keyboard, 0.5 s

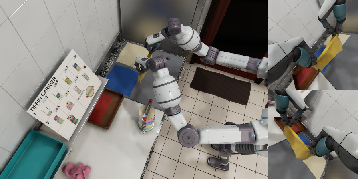R 120 1175 1020, -8 100 3, -100 -8 0, 0, tips 20 48 154, 32 61 154, 5 61 155. L 53 1178 856, -9 100 4, 67 9 -74, 0, tips 21 -45 154, 31 -62 155, 7 -62 153. Base. Camera 1519, 0 86 51, 100 0 0

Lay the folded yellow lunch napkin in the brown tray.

B 5 25 0.1
